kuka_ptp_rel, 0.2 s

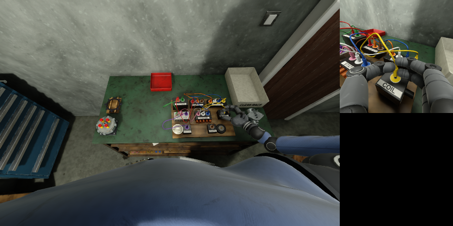R joints 42 74 -113 109 45 0 148, 586 -398 919, 82 47 -33, 49 -87 0, 0, tips 0 -13 158, 15 6 160, -15 12 160. Torso joints 941. Base. Head 0 62. Camera 118 -10 1738, 47 1 -88, 0 -100 -1

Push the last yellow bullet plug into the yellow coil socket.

PTP_REL {A1 -0.16, A2 -0.14, A3 0.01, A4 -0.12, A5 0.13, A6 0.00, A7 -0.04}
SET_middle({middle_x 0.0, middle_y 1.0, middle_z 1.0})
